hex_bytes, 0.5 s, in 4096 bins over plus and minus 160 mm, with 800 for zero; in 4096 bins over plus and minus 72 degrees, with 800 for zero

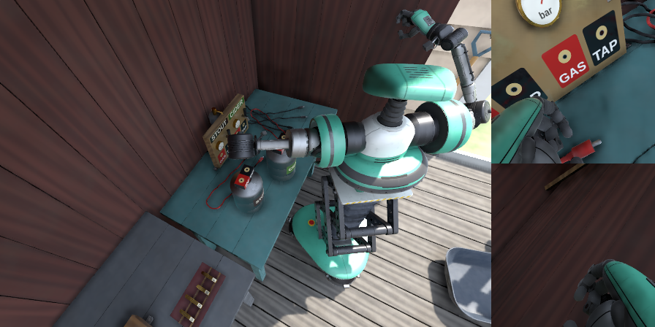R 588 562 1064, -44 57 70, -30 -82 48, 14, tips 17 26 106, 17 68 107, 6 43 74, -10 40 66, -21 39 60. L -105 1116 873, 15 97 19, 77 0 -63, 14, tips 17 -26 106, 17 -68 108, 6 -44 75, -10 -40 66, -21 -39 60. Base. Camera 1898, -9 81 58, 99 11 0

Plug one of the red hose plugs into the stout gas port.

800800800800800800D9F8008008008008008008008008008008008008008008007DF7FF87E800800800D89800800800800800800800800800800800800800800800800800800
